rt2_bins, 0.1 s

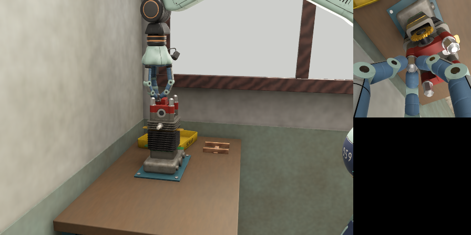R 606 -202 233, -1 -1 -100, -36 93 0, 11, tips 0 -15 147, 12 7 147, -11 6 147. Base. Camera 520 792 411, 2 -97 -25, -100 -3 1

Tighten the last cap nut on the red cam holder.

0 128 128 128 128 128 128 255 128 131 126 124 126 125 132 126 126 128 128 128
